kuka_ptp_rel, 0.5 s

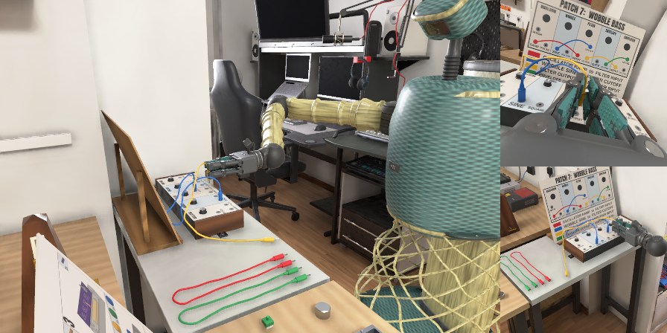R joints 92 47 76 124 -10 58 101, 802 -42 112, 94 35 -4, 35 -94 1, 10. Torso joints 467. Base. Camera 846 1029 471, -15 -94 -31, -99 16 -1

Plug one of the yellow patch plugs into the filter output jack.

PTP_REL {A1 -0.97, A2 -0.47, A3 -0.01, A4 -1.00, A5 -2.08, A6 -0.15, A7 0.91}
GRIP(0.2)
